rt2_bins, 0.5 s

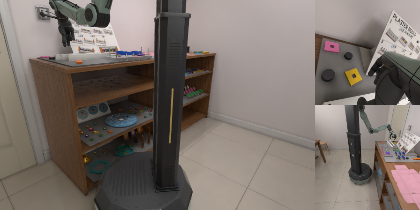R 493 -468 986, 0 -1 -100, 5 -100 1, 41, tips 19 15 142, 20 98 143, 8 52 89, -13 48 80. Base. Camera 48 888 1045, -13 -93 -35, -99 13 2

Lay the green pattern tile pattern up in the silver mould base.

0 127 127 128 128 128 126 165 128 128 128 128 128 128 128 128 128 128 128 128 136 127 93
